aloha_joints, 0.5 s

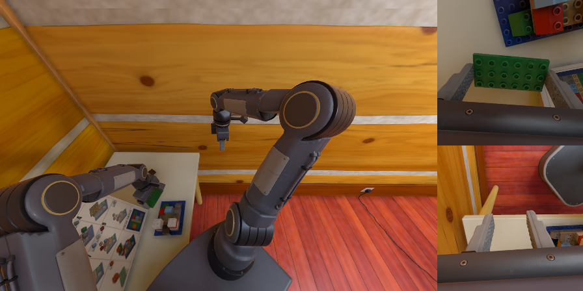R joints 40 3 22 104 -22 68 -61, 362 -380 1034, 0 0 -100, -78 63 0, 43. L joints -31 61 -8 87 -17 42 71, 477 -25 815, 1 0 -100, -51 86 0, 95. Torso joints 510. Base. Camera 31 -56 1523, 50 -46 -73, -68 -74 0
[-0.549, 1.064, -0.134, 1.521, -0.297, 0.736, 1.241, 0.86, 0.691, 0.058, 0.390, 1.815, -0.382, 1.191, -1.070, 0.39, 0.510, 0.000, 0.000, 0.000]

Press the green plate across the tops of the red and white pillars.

[-0.548, 0.854, 0.027, 1.831, -0.500, 0.712, 0.748, 0.77, 0.691, 0.059, 0.390, 1.815, -0.382, 1.190, -1.069, 0.39, 0.510, 0.000, 0.000, 0.000]
